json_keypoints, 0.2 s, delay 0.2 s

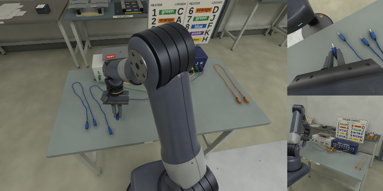R 385 221 76, -34 5 -94, 15 99 0, 13. Base. Head -9 50. Camera 16 161 648, 63 -11 -77, -15 -99 1
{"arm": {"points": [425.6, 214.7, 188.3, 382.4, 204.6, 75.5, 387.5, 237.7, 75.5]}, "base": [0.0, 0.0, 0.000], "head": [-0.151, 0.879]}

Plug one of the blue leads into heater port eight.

{"arm": {"points": [460.7, 178.3, 200.5, 421.8, 196.0, 87.9, 434.6, 212.0, 87.8]}}
